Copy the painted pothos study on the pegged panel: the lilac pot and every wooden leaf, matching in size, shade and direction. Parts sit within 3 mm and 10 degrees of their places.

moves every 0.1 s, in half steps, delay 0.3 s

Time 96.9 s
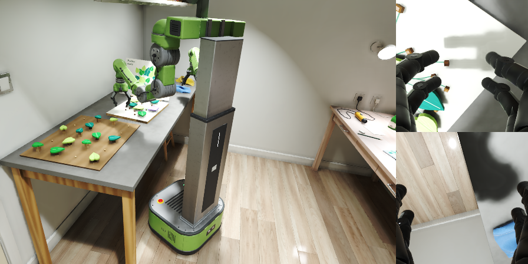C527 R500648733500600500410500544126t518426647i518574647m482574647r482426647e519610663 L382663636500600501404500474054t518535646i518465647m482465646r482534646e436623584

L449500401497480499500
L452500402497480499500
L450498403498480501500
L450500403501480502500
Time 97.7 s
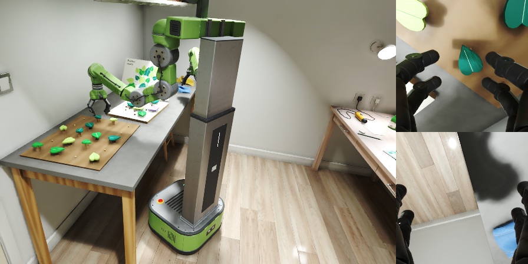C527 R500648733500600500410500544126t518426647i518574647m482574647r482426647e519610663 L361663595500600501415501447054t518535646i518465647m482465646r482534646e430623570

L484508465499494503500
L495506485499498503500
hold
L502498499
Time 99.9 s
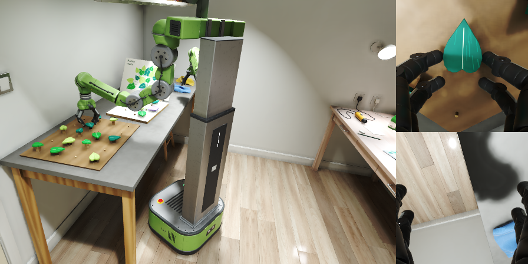C527 R500648733500600500410500544126t518426647i518574647m482574647r482426647e519610663 L353672579500600500422500437044t518530646i518470647m482471646r482529646e427626566

L502492499i500506499
L502480499r500498500
L504462505500504500500
L508446512500510500500
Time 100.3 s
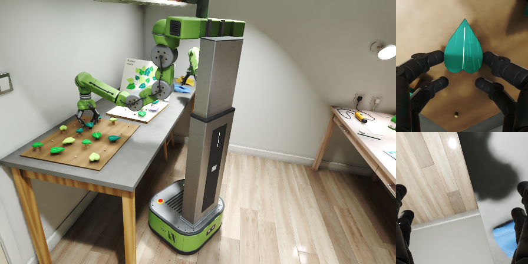C527 R500648733500600500410500544126t518426647i518574647m482574647r482426647e519610663 L353671579500600500422500437042t518530646i518472646m482476646r482525645e427626566

L515448526500520500500
L521458542500530500500
L526474550499536498500
L526486552499538498500
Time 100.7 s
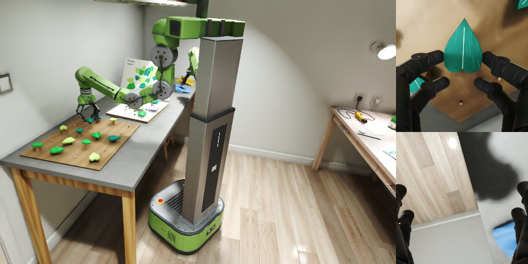C527 R500648733500600500410500544126t518426647i518574647m482574647r482426647e519610663 L355662582499600500418499443042t518530646i518472646m482476646r482524646e428622567

L524494551500538500500
L524498551502538499500
L526498550502538499500
L526498550500538500500
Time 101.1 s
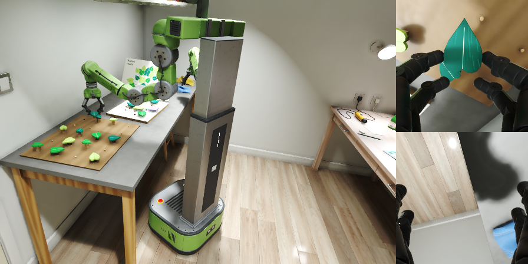C527 R500648733500600500410500544126t518426647i518574647m482574647r482426647e519610663 L360658593499600499405499468042t518530646i518472646m482476646r482524646e430619571

L526500550500538500500
L526500550502538499500
L526498550502538499500
L526498550500538500500
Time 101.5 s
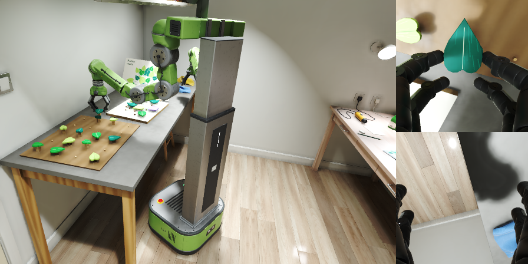C527 R500648733500600500410500544126t518426647i518574647m482574647r482426647e519610663 L365658604500600499400500496042t518530646i518472646m482476646r482524646e432618574

L526498550500538500500
L526498550502538499500
L526498550502538499500
L526500550500538500500
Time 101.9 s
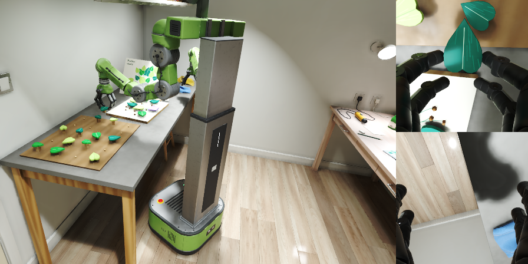C527 R500648733500600500410500544126t518426647i518574647m482574647r482426647e519610663 L370658616500600499403500524042t518530646i518472646m482476646r482524646e434617578

L526498550500538500500
L526498550502538499500
L526498550502538499500
L526500550500538500500
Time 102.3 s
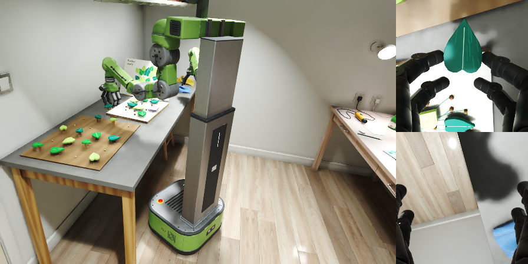C527 R500648733500600500410500544126t518426647i518574647m482574647r482426647e519610663 L375658627500600499414500550042t518530646i518472646m482476646r482524646e435616582

L526498550501538502500
L526498550503538501500
L525498549502538499500
L526498550502536499500
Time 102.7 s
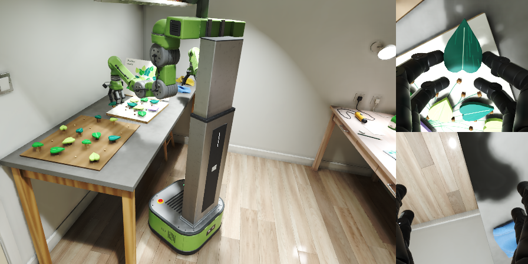C527 R500648733500600500410500544126t518426647i518574647m482574647r482426647e519610663 L381658638500600499431500573042t518530646i518472646m482476646r482524646e435614587

L526498550500536500500
L525498549500538500500
L525498549502538499500
L526498550502538499500
